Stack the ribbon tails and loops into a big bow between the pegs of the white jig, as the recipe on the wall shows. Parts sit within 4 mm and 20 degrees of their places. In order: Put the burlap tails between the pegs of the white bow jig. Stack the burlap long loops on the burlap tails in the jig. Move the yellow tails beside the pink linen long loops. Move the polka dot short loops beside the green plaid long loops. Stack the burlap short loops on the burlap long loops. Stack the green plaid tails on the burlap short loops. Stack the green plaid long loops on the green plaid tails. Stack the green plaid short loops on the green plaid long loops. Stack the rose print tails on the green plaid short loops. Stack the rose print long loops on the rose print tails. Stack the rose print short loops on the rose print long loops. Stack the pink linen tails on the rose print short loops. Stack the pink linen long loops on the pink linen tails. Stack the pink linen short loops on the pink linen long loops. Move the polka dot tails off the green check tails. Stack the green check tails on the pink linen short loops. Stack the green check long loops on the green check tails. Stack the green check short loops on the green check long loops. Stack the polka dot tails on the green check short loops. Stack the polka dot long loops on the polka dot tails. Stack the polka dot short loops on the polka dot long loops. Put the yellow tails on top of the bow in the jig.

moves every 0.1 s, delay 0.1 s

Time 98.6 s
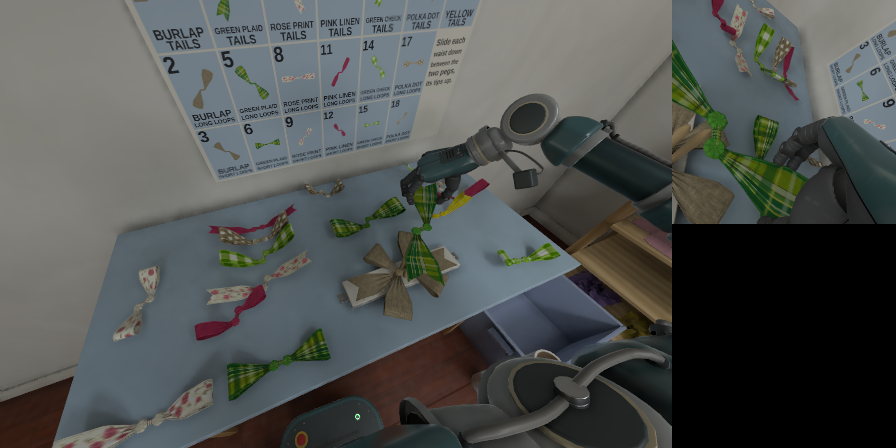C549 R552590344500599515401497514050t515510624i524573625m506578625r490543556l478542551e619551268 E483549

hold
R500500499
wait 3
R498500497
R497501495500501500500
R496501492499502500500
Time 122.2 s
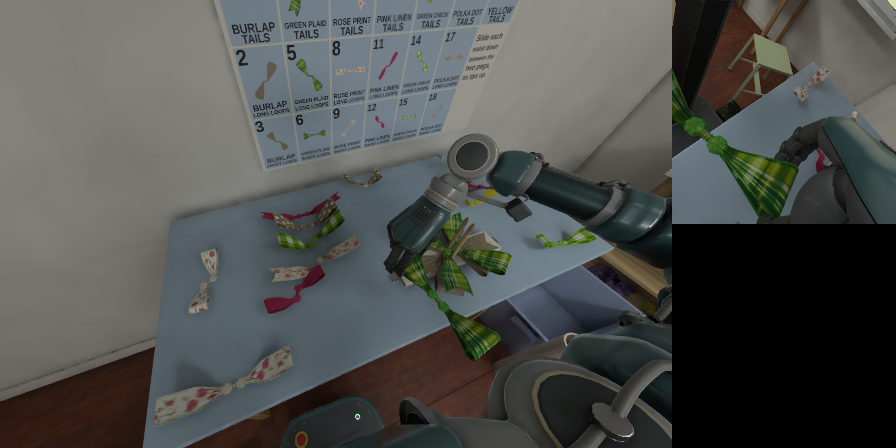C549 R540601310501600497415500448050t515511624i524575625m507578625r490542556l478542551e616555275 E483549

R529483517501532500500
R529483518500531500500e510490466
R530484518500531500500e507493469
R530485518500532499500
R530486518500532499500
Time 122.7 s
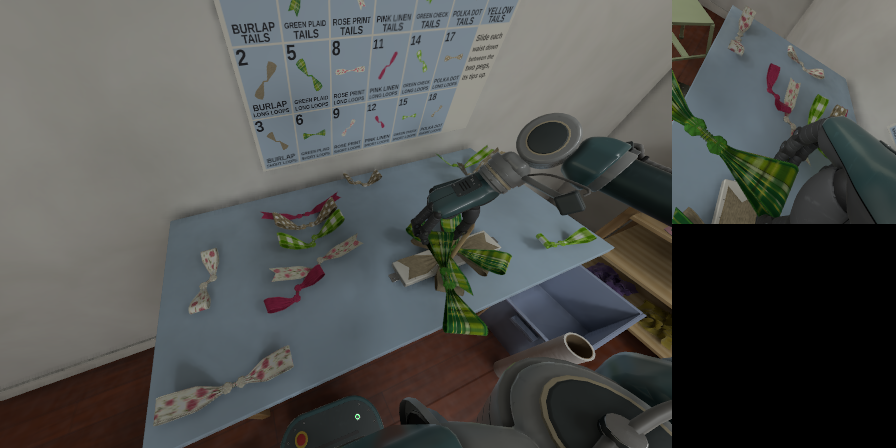C549 R556592320500600497400500503050t515511624i524575625m507578625r490542556l478542551e622549257 E483549

R529487518500532500500
R530489518500532500500
R531490518500531499500
R532492519500531499500
R534495521501532500500
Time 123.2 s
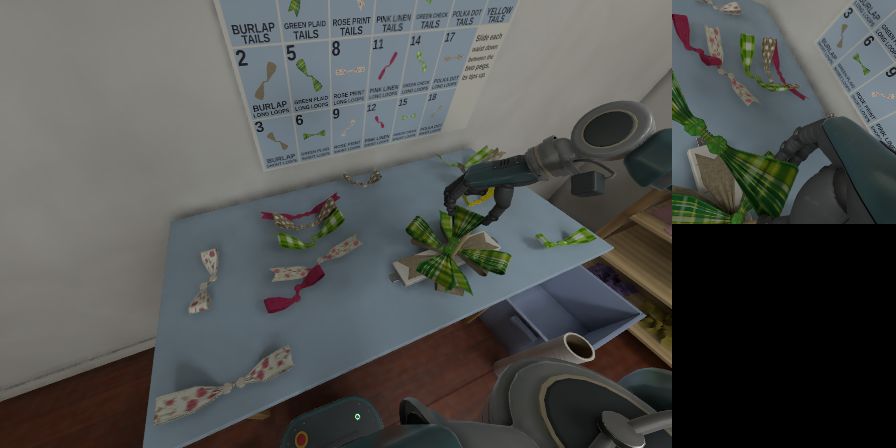C549 R573587330500600497418502558050t515511624i524575625m507578625r490542556l478542551e623544246 E483549

R540499524501531500500
R544503527500528499500
R541506525500520499500
R533507521500511500500
R523505515
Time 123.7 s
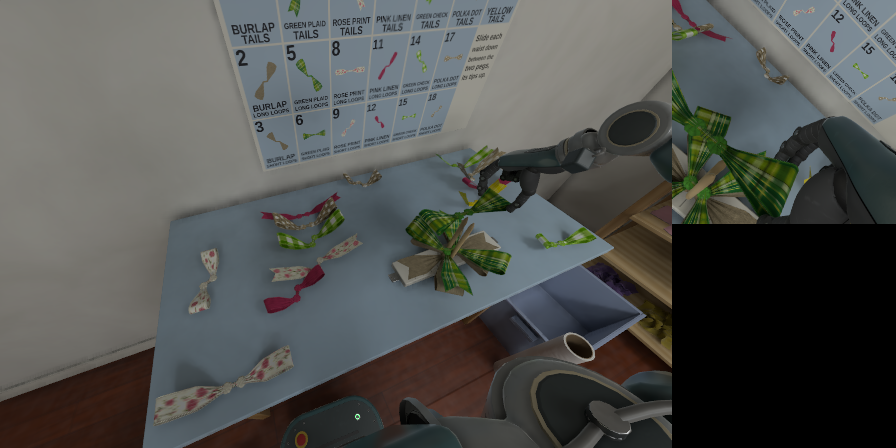C549 R594588343499600497453502588050t515511624i524575625m507578625r490542556l478542551e622541243 E483549

R515503509500501499500
R507501503
R501500500
R498499499501500500500
hold
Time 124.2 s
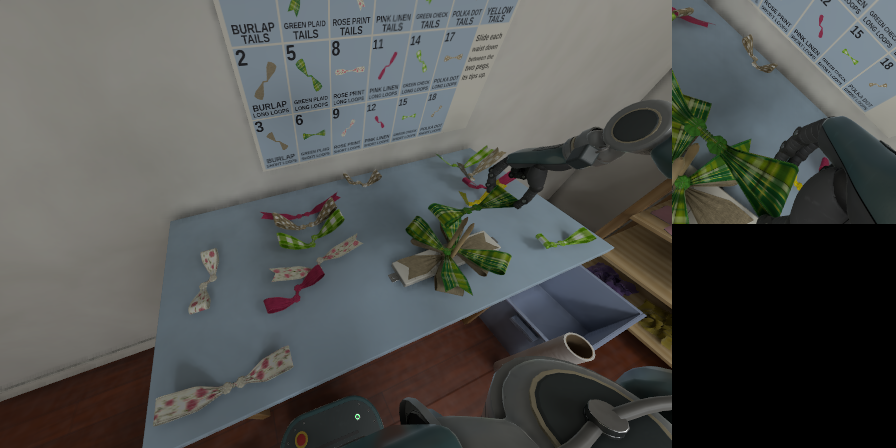C549 R600589346499600497455502589050t515511624i524575625m507578625r490542556l478542551e622542246 E483549

hold
R500500494500500499500
R501501490501500499500
R501503490501500499500
R501505493
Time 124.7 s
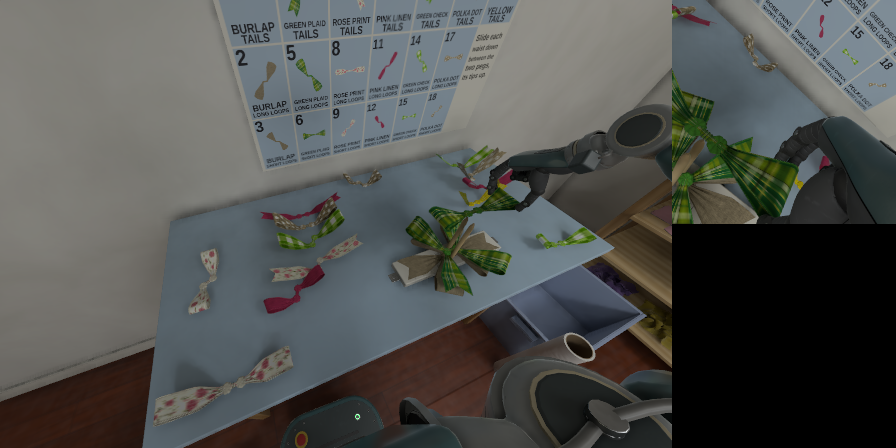C549 R600590344500600498455501589050t515511624i524575625m507578625r490542556l478542551e622542244 E483549

R500511497
R499516499
R499519499
R499520499
R499524499
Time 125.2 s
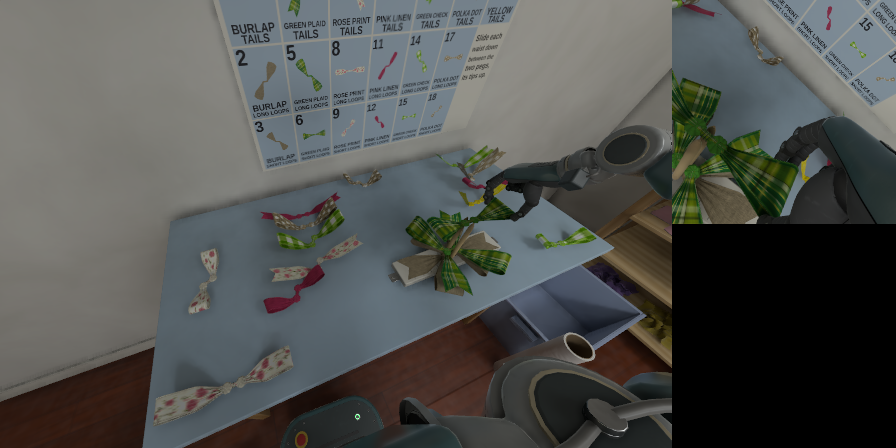C549 R601597343500600498455502589050t515511624i524575625m507578625r490542556l478542551e622541243 E483549

R499528499t501531494m500485495r499501500
R499533499
R499534499
R499531499
R499526499
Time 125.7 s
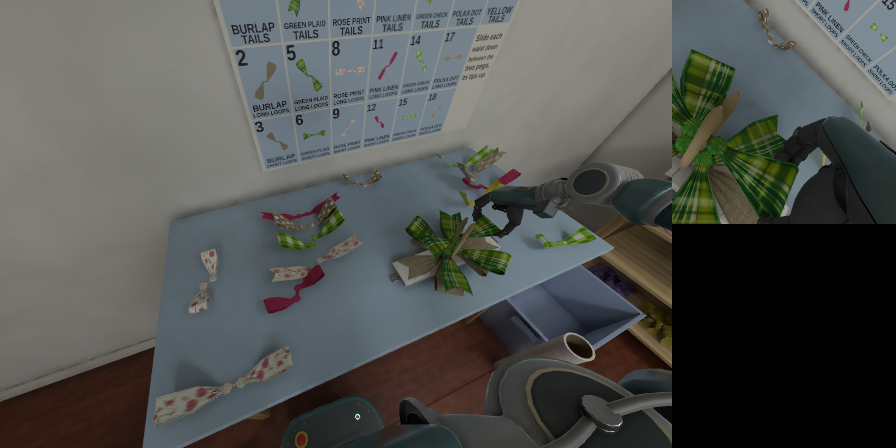C549 R601613343500600498455502589050t515511624i524575625m507577625r489543556l478542551e622542245 E483549

R499520499
R499515499
R499509499
R499505499
hold
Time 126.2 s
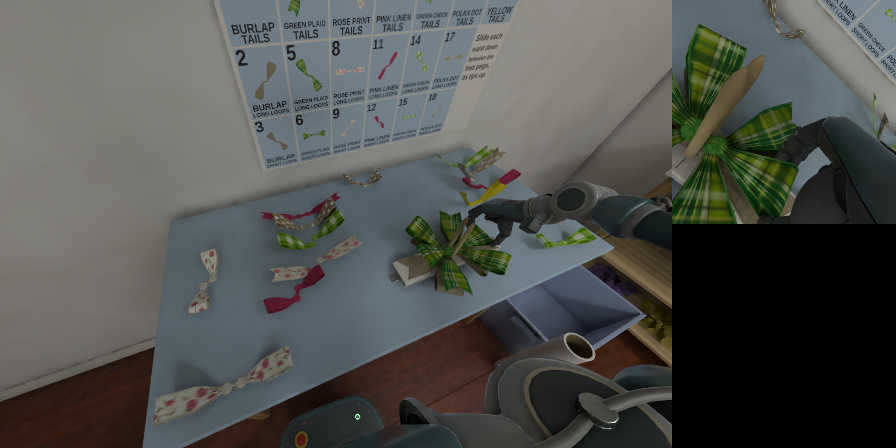C549 R601622343501600498455502590050t515511624i524575625m507578625r489543556l478542551e622543247 E483549

hold
hold
R499500499t501516499i499492499m499492499
Rt501500500i500499500m500499500
Rt500499500i500501500m500501500
Rt500499500i500502500m500502500
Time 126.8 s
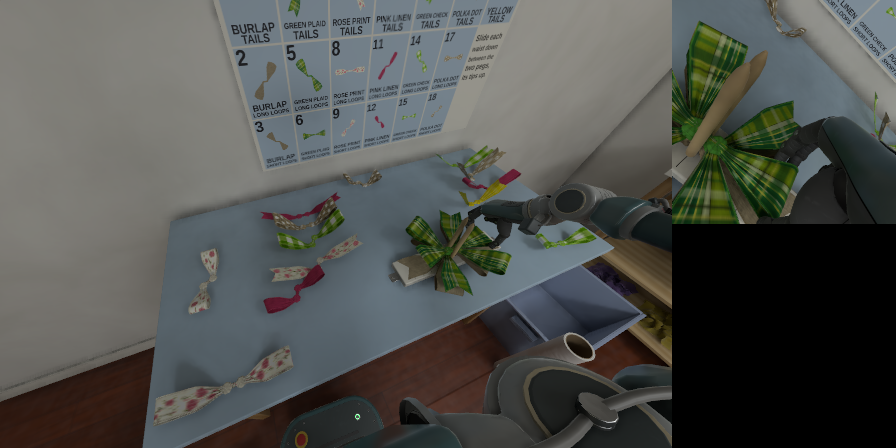C549 R601623343501600498455502590053t515508625i524575626m507578625r489543556l478542551e622543248 E483549

R499498500t499499500i500502500m500502500
R499496499t500498500i500503500m500503500
R499492499t500496500i500509500m500506500r500498503l500499503e501505497
R498488499t500499500i500508500r500499503e501504495
R493479499t500501500r500498506l501498506e500499496
R487471498r500500504
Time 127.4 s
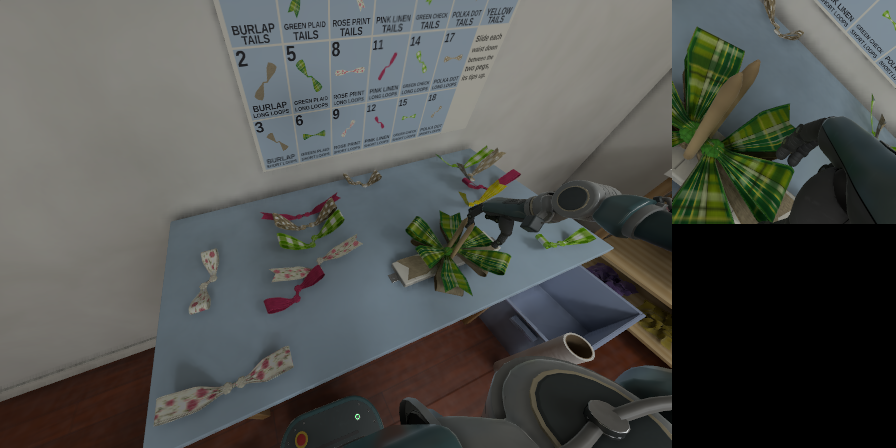C549 R601620343500600499455501590064t515505625i524584626m507585625r490542558l478541553e622545246 E483549

R480461498500500499500t500502500r500500502l500500503
R475455498501500498500r500500502l500500502
R470450498502501496500r500500502
R464449497503502495500
R455457497503502495500r500500502l501500501
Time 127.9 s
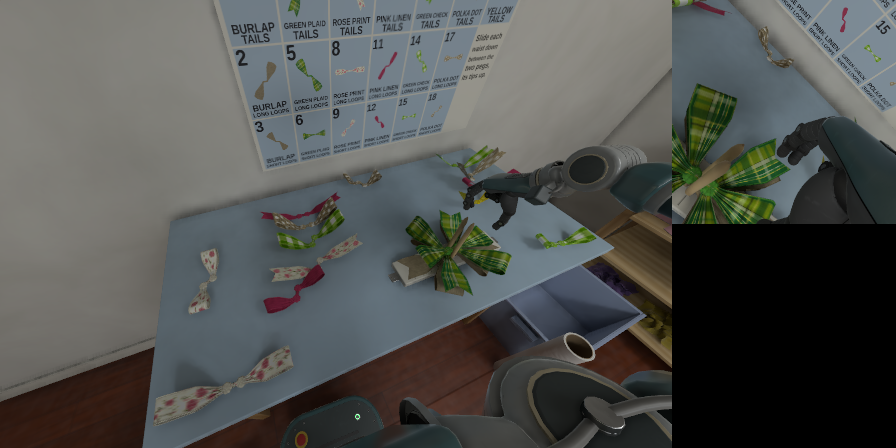C549 R590600343503600500456502590063t515507625i524586626m507586625r490541564l478539558e622541244 E483549

R447470497503502494500
R441491497503502494500r500499501
R439510496504502494500r500499501
R441525496504502494500
R444532497504503494500
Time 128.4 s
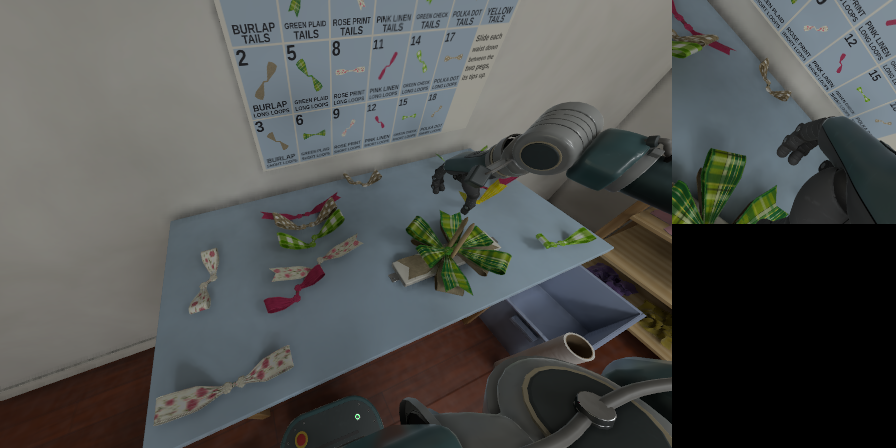C549 R564589342515599505459501591063t515507625i524586626m507586625r490540566l479539559e622544256 E483549

R446536497503503493500
R446537496503502493500
R445536496504502493500e465544557
R444534496504502494500
R442529496503502494500
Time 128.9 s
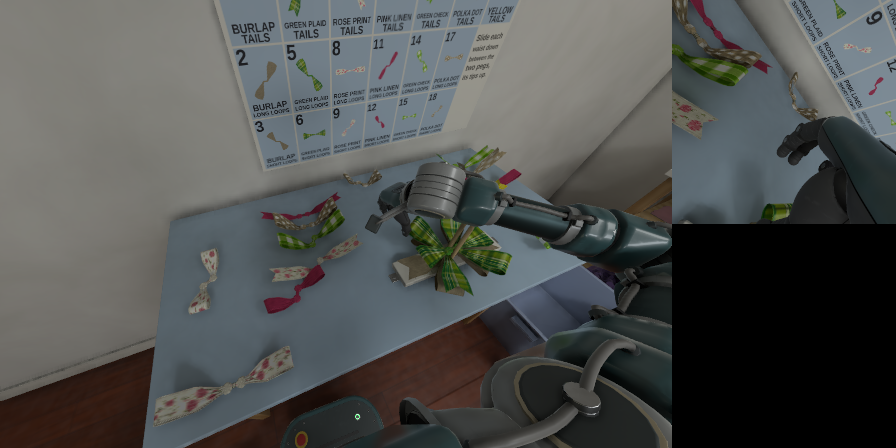C549 R536608340528596510463501593063t515507625i524586626m507586625r490540566l479539559e610565285 E483549

R443526496502502495500
R449519496502501497500
R460514496
R474512497
R486511498
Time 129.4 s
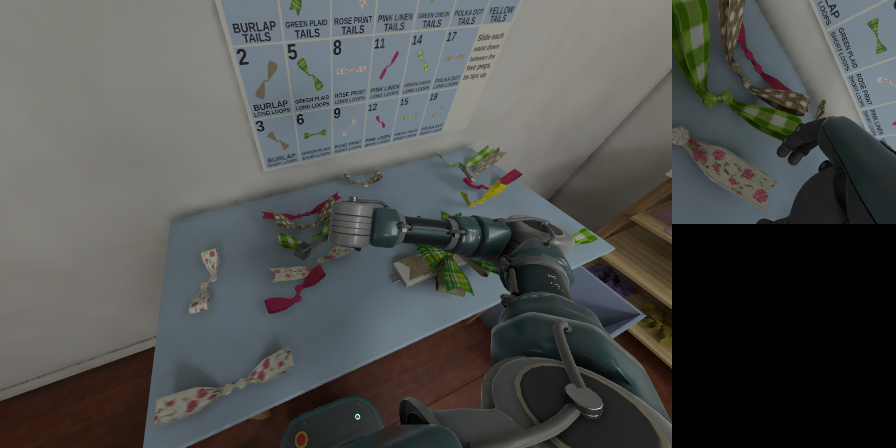C549 R510620339535593513465500594063t515507625i524586626m507586625r490540566l479539559e584583305 E483549

R494506498
hold
hold
hold
R499509499t500504500i500495500m500495500
R499518499
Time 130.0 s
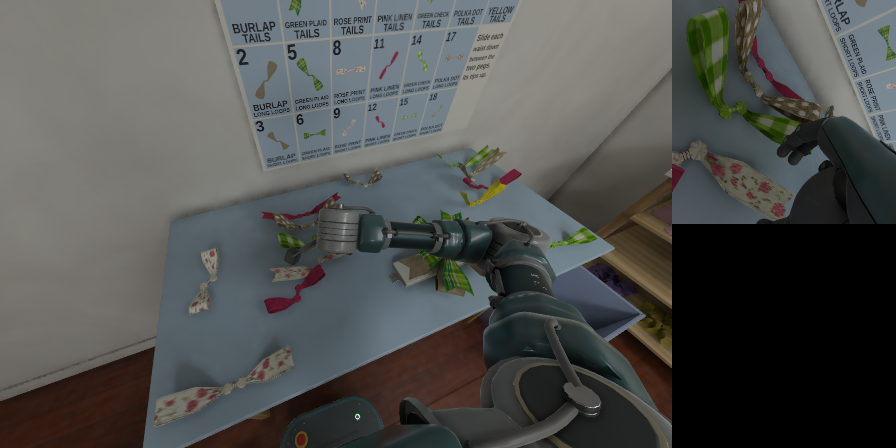C549 R506623339535593513465500594063t515507625i524586626m507586625r490540566l479539559e580586307 E483549

R499521499t500504500i500495500m500495500
R500518499500500499500t500504500i500495500m500495500
R500512499t500504500i500495500m500495500e502501498
R499506499t500504500i500495500m500495500e502498500
Rt500504500i500495500m500495500
